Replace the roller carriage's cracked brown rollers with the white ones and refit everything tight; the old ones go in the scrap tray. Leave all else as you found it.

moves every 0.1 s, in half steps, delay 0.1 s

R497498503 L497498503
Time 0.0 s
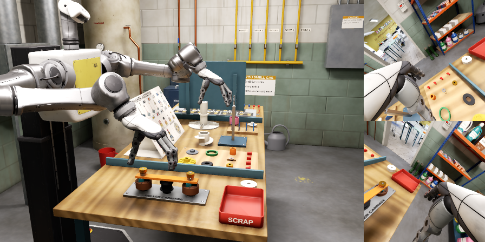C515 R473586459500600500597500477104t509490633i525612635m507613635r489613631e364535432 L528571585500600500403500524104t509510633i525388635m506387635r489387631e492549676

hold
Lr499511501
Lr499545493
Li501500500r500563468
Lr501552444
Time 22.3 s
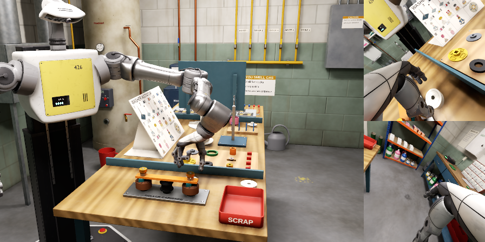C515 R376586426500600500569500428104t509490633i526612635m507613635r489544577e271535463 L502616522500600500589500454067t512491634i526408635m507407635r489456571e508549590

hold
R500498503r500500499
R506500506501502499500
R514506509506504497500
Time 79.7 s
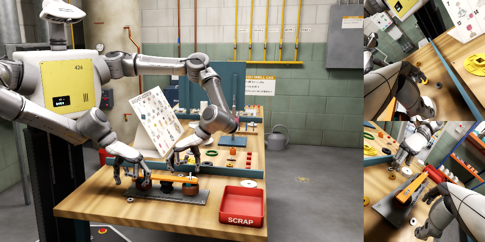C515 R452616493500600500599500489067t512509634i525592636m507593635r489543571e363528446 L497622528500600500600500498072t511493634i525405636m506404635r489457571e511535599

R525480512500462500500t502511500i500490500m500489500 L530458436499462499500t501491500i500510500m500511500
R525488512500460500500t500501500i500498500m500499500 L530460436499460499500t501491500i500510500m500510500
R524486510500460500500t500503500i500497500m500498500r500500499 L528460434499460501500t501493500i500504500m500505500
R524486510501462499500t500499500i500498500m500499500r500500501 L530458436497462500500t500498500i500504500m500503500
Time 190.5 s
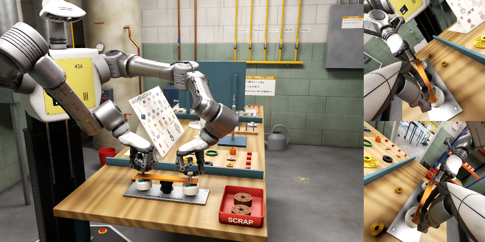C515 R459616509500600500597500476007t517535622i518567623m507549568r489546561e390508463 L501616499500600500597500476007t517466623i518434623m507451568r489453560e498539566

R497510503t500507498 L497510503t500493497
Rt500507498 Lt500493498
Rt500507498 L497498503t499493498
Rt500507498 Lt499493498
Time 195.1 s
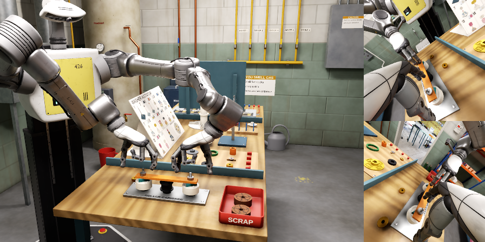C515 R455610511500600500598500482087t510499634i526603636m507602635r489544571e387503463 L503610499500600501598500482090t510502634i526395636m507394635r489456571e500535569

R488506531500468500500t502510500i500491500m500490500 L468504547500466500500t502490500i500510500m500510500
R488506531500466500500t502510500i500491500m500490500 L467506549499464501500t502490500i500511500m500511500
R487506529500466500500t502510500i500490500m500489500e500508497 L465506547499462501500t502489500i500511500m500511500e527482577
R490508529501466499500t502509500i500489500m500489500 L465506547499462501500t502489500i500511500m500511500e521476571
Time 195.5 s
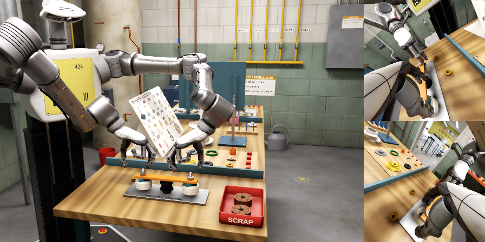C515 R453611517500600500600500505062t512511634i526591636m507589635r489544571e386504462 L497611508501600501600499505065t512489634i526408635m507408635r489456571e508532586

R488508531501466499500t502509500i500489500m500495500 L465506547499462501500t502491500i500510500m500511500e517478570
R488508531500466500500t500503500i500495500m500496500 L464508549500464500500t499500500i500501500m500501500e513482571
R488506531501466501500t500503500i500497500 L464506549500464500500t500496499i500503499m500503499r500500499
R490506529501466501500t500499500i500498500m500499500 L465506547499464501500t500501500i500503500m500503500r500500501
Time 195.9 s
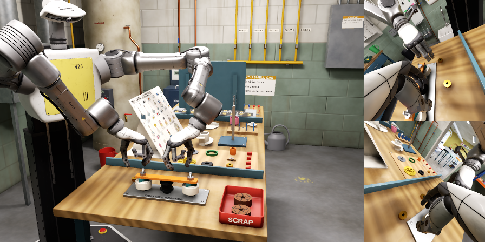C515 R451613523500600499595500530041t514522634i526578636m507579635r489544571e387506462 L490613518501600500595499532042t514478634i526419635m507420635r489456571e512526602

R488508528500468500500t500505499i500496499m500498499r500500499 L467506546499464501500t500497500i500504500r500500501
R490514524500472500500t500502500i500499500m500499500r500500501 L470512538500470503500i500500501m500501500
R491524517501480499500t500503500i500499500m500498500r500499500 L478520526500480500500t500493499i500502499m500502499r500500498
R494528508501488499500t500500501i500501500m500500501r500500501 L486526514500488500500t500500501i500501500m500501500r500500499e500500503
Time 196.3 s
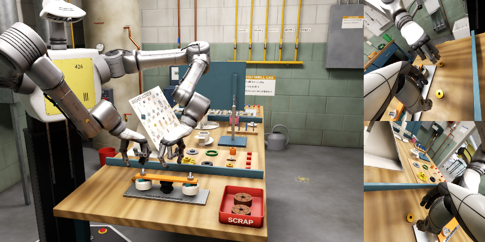C515 R449616529500600499586501551036t514524634i526576635m507577635r489544571e389508463 L484615527500600500584500555038t514477634i526422635m507422635r489457572e513522614

R496524504i500501500 L493526504t500499500i500502500
R497516503m500501500 L496518501t500496500i500503500m500503500r500500499
Lt500501500i500500501m500499500r500500501
R497500500 Lt500502500i500499500m500499500
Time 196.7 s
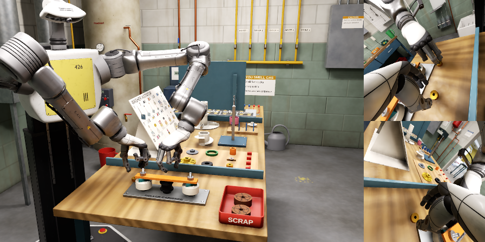C515 R449621531500600500583500556036t514524635i526577635m507577636r489544572e390514462 L482621529500600500581500559034t515474634i526424635m507424635r489456570e513523615

hold
Rt500500499
hold
hold
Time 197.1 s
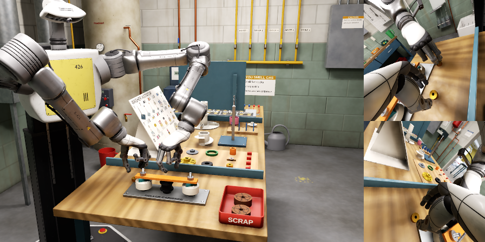C515 R449621531500600500583500556036t514524634i526577635m507577635r489544572e390514462 L483621529500600500581500559036t514476634i526423635m507423635r489457571e513523615

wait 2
R497504500 L496504501
R496512501 L493512501
R494524500 L491526503
R494534500 L491536503
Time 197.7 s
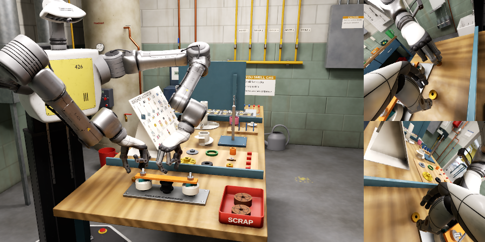C515 R449622531500600500583500556037t514524634i526577635m507577635r489544572e390515461 L482622529500600500581500559036t514476634i526423635m507423635r489457571e513523614

R494538500 L493538501
R496534501t500501500i500498500m500498500 L497534500t500499500i500501500m500501500
R497524500500500500500t501504500i500494500m500495500 L497526500t501495500i500505500m500505500
R497516500t501507501i500491500m500491500 L497516500t501492500i500508500m500508500
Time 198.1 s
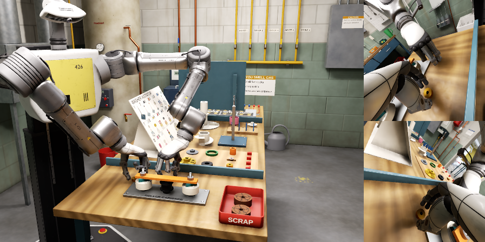C515 R448630531500600500583500556036t514524634i526576635m507577635r489544572e390523460 L481630530500600500581500559036t514476634i526423635m507423635r489457571e513529613

Rt501509501i500495500m500495500 Li500504500m500503500
Rt501504500i500495500m500495500 Lm500501500r500500499
Rm500496500 Lt500492498i499504499m500504499r500500497
Rt500505498i499496499m500496498r500500499 Lt501487496i499507498m500507497
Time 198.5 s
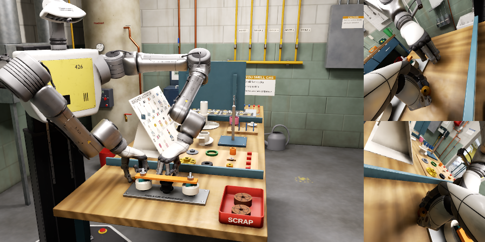C515 R448632531500600500583500556022t515531635i526569636m507570636r489544572e390526460 L481632530500600500581500559024t515469634i526429635m507429635r489457571e513530612

Rt501512497i499496499m500495498r500500497 Lt501488497m500506498r500500497
Rt501517496i499494498m499494497 Lt500489497i499507498m500506498r500500497
Rt501515496r500500497 Lt500489497r500500497
Rt501515496i499493498m500493497r500500497 Lt500489497r500500497
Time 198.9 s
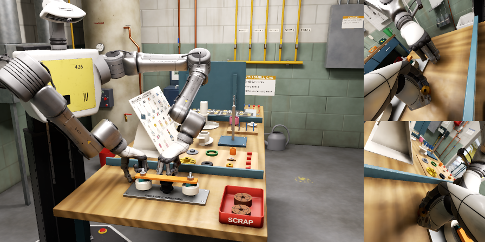C515 R448632530500600500583500556020t515532634i526567636m507569635r489544569e390526460 L482632530500600500581500559020t516466633i525430635m507431634r489456567e513530612

Rt501514496r500500497 Lt500489497r500499497
Rt501514496r500500497 Lt500489497r500499497
Rt501514496r500501497 Lt500488497r500499497
Rt501514496r500501497 Lt500488497
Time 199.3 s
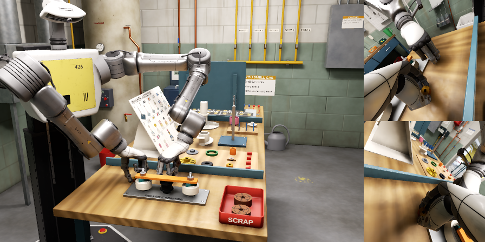C515 R448632531500600500583500556019t516532634i526567636m507569635r489544565e390526460 L482632530500600500581500559020t516467634i525430635m507431635r489456563e513530612

Rt501514496r500501497 Lt500488497r500499498
Rt501514496r500501497 Lt500489497
Rt501514496 Lt500489497r500498499
Rt501514496r500501499 Lt500489497
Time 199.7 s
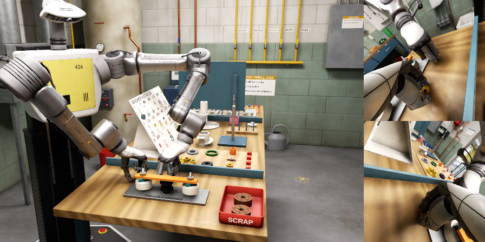C515 R448632531500600500583500556019t516532634i526567636m507569635r489545561e390526460 L482632530500600500581500559020t516466634i525430635m507431635r489454561e513530612

R499496501t501514496 L497492500t500489497e500496494
R499492501t500514496 L497482500t500489497e499488496
R497484500t500514496 L500472494500496500500t500489497
R496474499500498500500t500514496 L503464489500486500500t500489497
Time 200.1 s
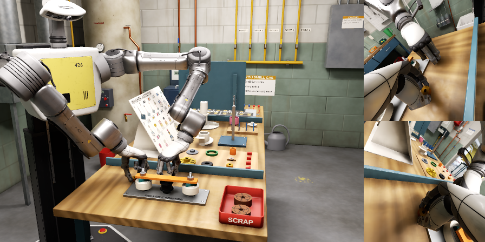C515 R449631531500600500583500556019t516532634i526567636m507569635r489546560e390525460 L482631529500600500581500559020t516467634i525430635m507431635r489453560e513528612

R501458496500494500500t500514496 L510454476500476500500t500488497
R503454492500490500500t500514496 L516460471500468500500t500488497
R506454483500484500500t500514496 L520464466500464500500t500488497
R509460478500478500500t500514496 L521464464499462499500t500489496e492450474
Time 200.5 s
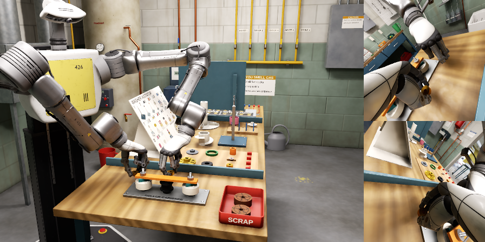C515 R449625530500600500581500559019t516532634i526567636m507569635r489546560e389518461 L484623525500600500570500571020t516466634i525430635m507431635r489453560e513522612

R512466475500474500500t500514496 L521464464499462499500t500489496e488440464
R513468473500474500500t500514496 L522464462499462499500t500489496e487444466
R513472473500474500500t500514496 L521466464500462500500t500489497e496484490
R513470473500474500500t500514496 L519464465500462500500t500489497e505516514
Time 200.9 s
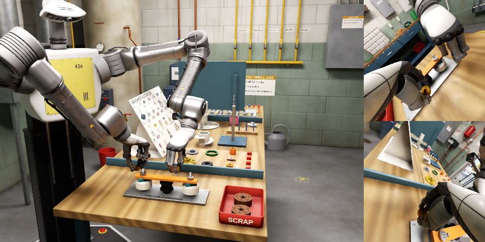C515 R452617525500600500569500572019t516532634i526567636m507569635r489546560e388509461 L489616518500600500548500588020t516466633i525430635m507431635r489453560e510510607

R512472475500474500500t500514496 L520466466499460499500t500489497e508532517
R513472476500472500500t500514496 L522466465499460499500t500489497e508538514
R513472473500472500500t500514496e504496504 L521464464499462499500t500489497e506534506
R513472473500474500500t500514496 L521464464499462499500t500489497e503522494
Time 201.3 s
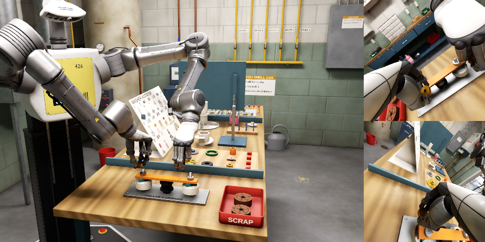C515 R455612519500600500554500584019t516532634i526567636m507569635r489546560e387505462 L494609510500600501522499597020t516467633i525430635m507431635r489453560e511514610

R512472472500474500500t500514496 L521464464499462499500t499489497e502518487
R512472475500474500500t500514496 L521464464499462499500t499489497e500514483
R512474478500476500500t500514496 L518472469500466500500t499489497
R509478480499480501500t500514496 L513484476500472500500t499489497
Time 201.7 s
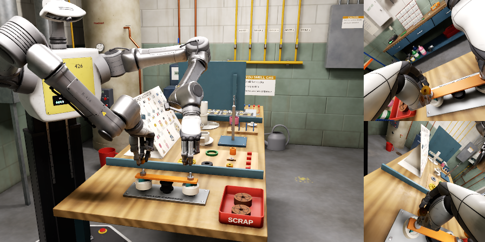C515 R458606513501600500536500593019t516532634i526567636m507569635r489546560e388503463 L499602502500600500495500600020t516467633i525430635m507431635r489453560e512518609

R506482483499484501500t500514496 L507496482499482499500t499489497
R503488492500490500500t500514496 L502510493499492499500t499489497
R501492496500494500500t500514496 L499512499t499489497
Rt500514496 Lt499489497
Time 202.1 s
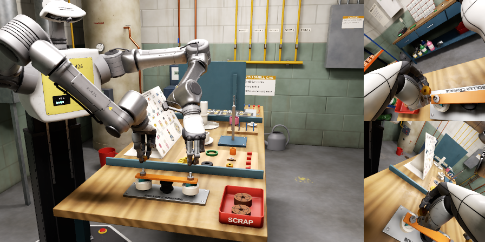C515 R460602510500600500525500597019t516532634i526567636m507569635r489546560e390502465 L501601498500600500480500598020t516467633i525430635m507431635r489453560e512520606

Rt500514496 Lt499489497
Rt500514496 Lt499489497
Rt500514496 Lt499489497
Rt500514496 L497498500t499489497
Rt500514496 Lt499489497
Rt499514496 Lt499489497
Rt499514496 Lt499489497
Rt499514496 Lt499489497
Rt499514496 Lt499489497
Rt499514496 Lt499489497
Rt499514496 Lt499489497
Rt499514496 Lt499489497e497490489
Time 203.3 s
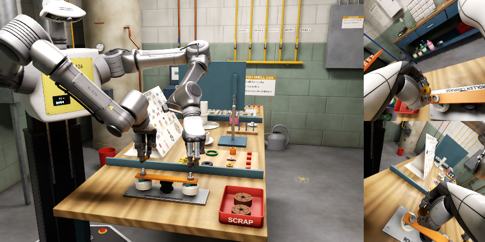C515 R460602510500600500524500597019t516532634i526567636m507569635r489546560e390502465 L502602498500600500480500598020t516467633i525430635m507431635r489453560e512521606

Rt499514496 Lt499489497e493472479
Rt499514496 Lt499489497i500506499e491458476
Rt499514496 Lt499489497e489458474
Rt499514496 Lt499489497e489462477
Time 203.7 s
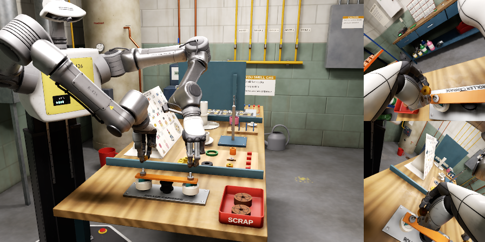C515 R460602510500600500524500597019t516532634i526567636m507569635r489546560e390502465 L502602498500600500480500598020t516467633i526430635m507431635r489453560e511516604

Rt499513496 Lt499488497i499507498
Rt499513496 Lt499488497
Rt499514496 Lt499488497
Rt499514496 Lt499488497
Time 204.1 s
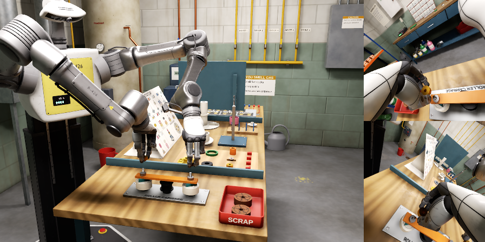C515 R460602510500600500524500597019t516532634i526567635m507568635r489546560e390502465 L502602498500600500480500598019t516467634i526431635m507431635r489453560e510511602

Rt499514496 Lt499488496
R496500499t499514496 L496500501t499488496
R493506498t499514496 L494504503t499488496
R493512498t499514496 L494512506500498500500t499488497
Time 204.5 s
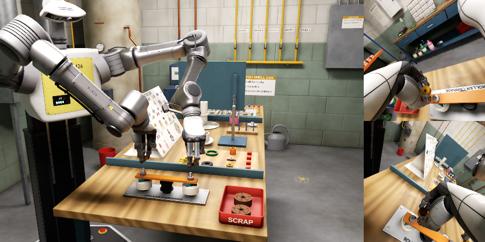C515 R460603509500600500524500597019t516532634i526567635m507568635r489546560e390502465 L501602498500600500480500598019t516467633i526431635m507431635r489453560e510511602

R492522497t499514496 L493522507t499488497
R493526496t499514496 L494524506t499488497
R496520499t499514496 L496522504t499488497
R497512500t499514496 L497512503t499488496
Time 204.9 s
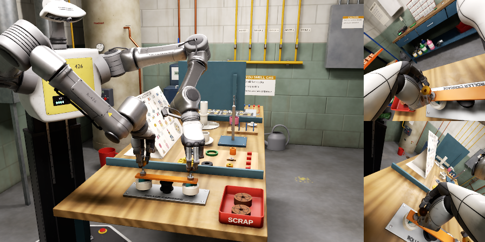C515 R459607509500600500524500597019t516532634i526567635m507568635r489546560e390506464 L501607499500600500480500598019t516467634i526431635m507431635r489453560e511515602

Rt499514496 Lt499488496
Rt499514496 L497498500t499488496
Rt499514496 Lt499488497
Rt499514496 Lt499488497
Rt499514496 L499500501t499488497
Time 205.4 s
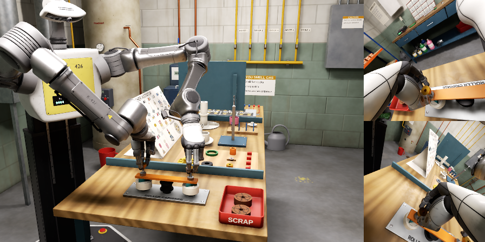C515 R459609509500600500524500597019t516532634i526567635m507568635r489546560e390507464 L501608500500600500480500598019t516467633i526431635m507431635r489453560e511517602

R499502501t499513496 L499502501t499488497
R499506501t499513496 L499506501t499488496
R499512501t498513496 L497512500t499488496
R497516500t498514497 L497516500t499488496
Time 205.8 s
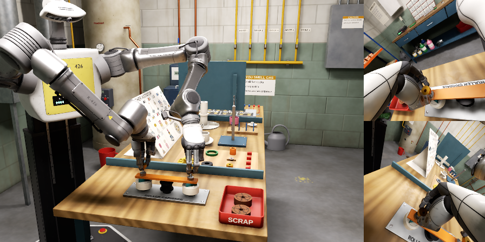C515 R459609509500600500524500597019t516532634i526567635m507568635r489546560e391508464 L501609500500600500480500598019t516467634i526431635m507431635r489453560e511518602

R497514500t498514497 L497514500t499488497m499505499
R497508500t498514497 L497508500t499488497
R497502500t498514496 Lt499488497
Rt498514496 L497500503t499488496
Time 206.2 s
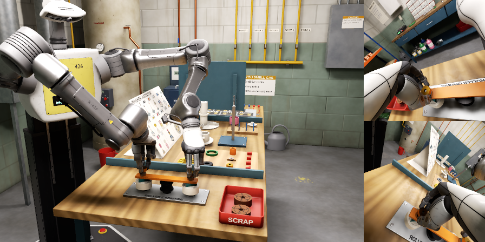C515 R459612509500600500524500597019t515532635i526567635m507568635r489546560e391510464 L501612499500600500480500598019t516467634i526431635m506432635r489453560e511521602

Rt498514496 Lt499488496
Rt498514496 Lt499488496
R497500500501510499500t499519494i499491497m499491497 L497500500501510499500t500483495i498510497m500507497
R497500500501536499500t500523492i498489496m499489496 L496500501501536499500t500478492i498513496m500510496
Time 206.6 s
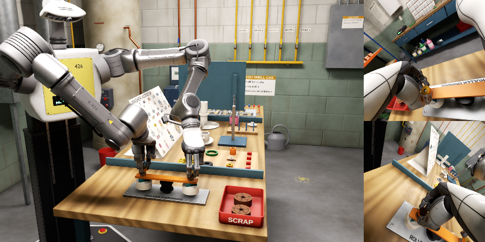C515 R459612509500600500524500597019t515532635i526567635m507568635r489546560e391510464 L501613500500600500480500598019t516466633i526430635m506432635r489453560e511521602

R497500500500558500500t500524492i498488496m499488496 L496502501501560501500t500478492
R496500501500566500500t500523492 L493502501501568501500t500478492
R496500501500562500500t499523492 L496500499499562499500t500478492e433390376
R496500501501556499500t499522492m500491496 L500496497499554499500t500478492e445438397
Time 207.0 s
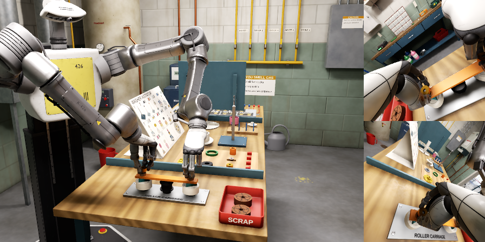C515 R460613509500600500560500580018t516532634i526566635m506567635r489546560e386508461 L501613499500600500521500598018t516466633i527431635m506432634r489453560e507507593

R496500501499552499500t499521493i498490496 L499496499500552500500t500477492i497512496e472490439
R497500503500552500500t499520494i498490497 L497498503503552500500t500477492m500508497e491520462
R499500504500566500500t499521493 L497498503501568499500t500476492e497540462
R499500504500590500500t499524492i497488496m500490496 L497498500500592500500t500477492e499568456
